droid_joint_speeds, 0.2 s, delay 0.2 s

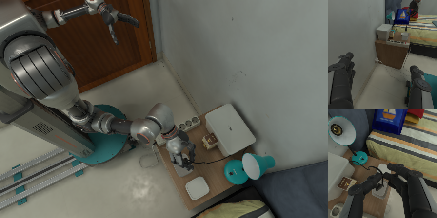R joints -4 -12 58 134 160 83 -78, 281 -605 772, 5 -67 -74, -98 -19 10, 1, tips 0 -10 145, 23 20 146, 0 9 147, -23 20 146. L joints 2 27 -16 98 -92 65 -172, 461 98 790, 18 -89 -42, -98 -14 -12, 126, tips 0 76 145, 23 -74 147, 0 -74 147, -23 -74 147. Torso joints 665. Base. Camera 140 -690 1590, 22 36 -91, 78 -62 -5

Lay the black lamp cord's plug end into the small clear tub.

[-0.25, 0.03, -0.24, -0.12, -0.12, -0.05, 0.50, 1.00, 0.000, 0.000, 0.000, 0.000, 0.000, 0.000, 0.000, 0.000, 0.000, 0.000, 0.000, 0.000, 0.00, 0.00, 0.00, 0.00, 0.01, 0.00, 0.00, 0.00, 0.000, 0.000, 0.000, 0.000, 0.000, 0.000, 0.000, 0.000, 0.000, 0.000, 0.000, 0.000, -0.002, 0.000, 0.000, 0.00]
